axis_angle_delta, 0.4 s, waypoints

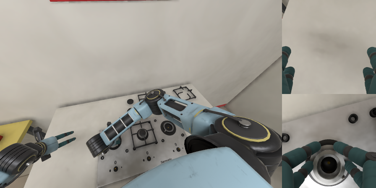R 379 17 48, 36 -22 -91, -50 -87 1, 18, tips 18 -20 129, 19 14 127, -19 32 131, -19 -33 131. L 460 271 134, 50 0 -87, 0 -100 0, 112, tips 19 66 131, 19 -66 131, -19 -66 131, -19 66 131. Base. Camera 122 -37 670, 59 -33 -74, -48 -87 0

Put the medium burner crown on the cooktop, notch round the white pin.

right position: 0.0 -0.1 0.6; rotation: 0.13 -0.07 0.99 0.8; gripper: 8.1; thumb: 0.0 -2.9 0.2; index: 0.0 3.4 0.4; middle: 0.0 1.7 0.0; ring: 0.0 -1.7 0.0
left position: 0.1 0.0 0.0; rotation: 0.53 0.64 0.56 0.2; index: 0.0 0.0 0.0; middle: 0.0 0.0 0.0; ring: 0.0 0.0 0.0
base: 0.0 0.0 0.0
